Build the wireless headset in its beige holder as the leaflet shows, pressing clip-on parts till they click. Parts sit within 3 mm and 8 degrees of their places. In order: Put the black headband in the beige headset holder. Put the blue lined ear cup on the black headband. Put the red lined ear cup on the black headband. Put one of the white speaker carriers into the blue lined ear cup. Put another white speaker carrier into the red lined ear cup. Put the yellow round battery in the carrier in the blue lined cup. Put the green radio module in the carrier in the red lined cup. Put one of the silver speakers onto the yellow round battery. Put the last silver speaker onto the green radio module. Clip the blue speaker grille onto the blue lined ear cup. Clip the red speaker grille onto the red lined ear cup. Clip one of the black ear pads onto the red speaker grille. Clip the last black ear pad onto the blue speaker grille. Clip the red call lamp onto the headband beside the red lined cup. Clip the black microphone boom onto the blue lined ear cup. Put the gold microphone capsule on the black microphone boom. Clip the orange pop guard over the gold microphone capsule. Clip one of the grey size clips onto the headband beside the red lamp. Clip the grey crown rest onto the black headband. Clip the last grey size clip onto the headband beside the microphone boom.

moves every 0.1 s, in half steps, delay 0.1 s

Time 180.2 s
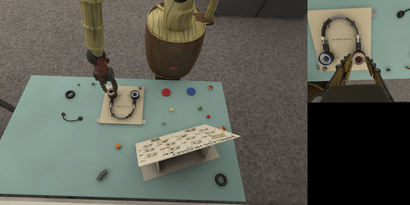C562 R445700379501600500400501503045e472531401

hold
hold
hold
R501496504
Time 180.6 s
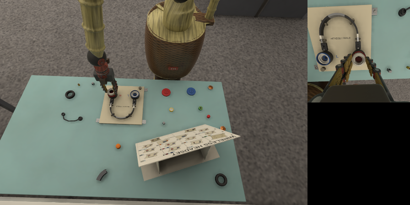C562 R445701379500600501400500502045e471532401

hold
hold
R502502502500498500500
R502508500
